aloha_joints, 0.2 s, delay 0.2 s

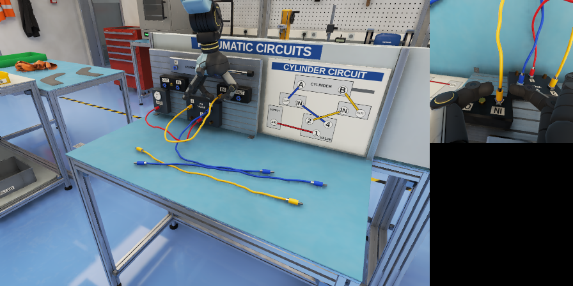R joints 30 56 18 85 -31 35 -82, 821 -262 958, 13 -9 -99, 8 99 -8, 28, tips 0 -27 158, 30 125 157, 0 25 160, -30 124 158. Torso joints 656. Base. Camera -16 -624 1268, 80 36 -48, 41 -91 -1
[0.523, 0.971, 0.318, 1.491, -0.540, 0.610, -1.426, 0.19, 0.000, -0.027, 0.158, 0.030, 0.125, 0.157, 0.000, 0.025, 0.160, -0.030, 0.124, 0.158, 0.656, 0.000, 0.000, 0.000]

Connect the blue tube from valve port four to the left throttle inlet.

[0.528, 0.947, 0.321, 1.514, -0.537, 0.611, -1.425, 0.18, 0.000, -0.027, 0.158, 0.030, 0.125, 0.157, 0.000, 0.025, 0.160, -0.030, 0.125, 0.157, 0.656, 0.000, 0.000, 0.000]
